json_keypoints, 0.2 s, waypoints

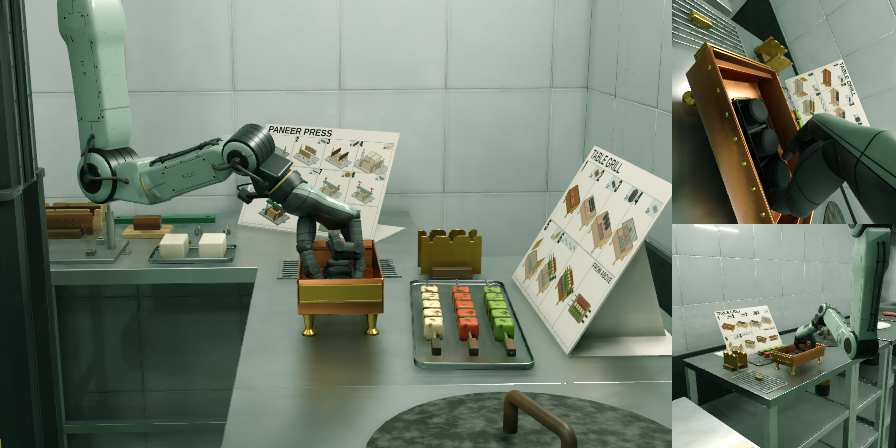R 507 -239 81, 16 -37 -91, 94 35 2, 32, tips 19 21 149, 20 91 150, 8 52 86, -14 50 76. Base. Camera 422 -1759 529, 5 97 -23, 100 -6 -1
{"arm": {"points": [487.5, -194.0, 190.8, 482.8, -248.0, 80.6, 531.1, -229.8, 81.7], "thumb": [19.0, 20.9, 148.8], "index": [19.7, 90.9, 150.0], "middle": [8.4, 52.2, 86.2], "ring": [-13.6, 49.7, 76.0]}, "base": [0.0, 0.0, 0.000]}

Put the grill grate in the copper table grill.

{"arm": {"points": [487.4, -194.0, 190.9, 482.9, -247.9, 80.7, 530.8, -229.8, 81.8], "thumb": [19.2, 21.1, 148.8], "index": [19.7, 90.6, 150.0], "middle": [8.3, 52.0, 89.2], "ring": [-13.6, 48.7, 79.2]}, "base": [0.4, 0.0, 0.000]}
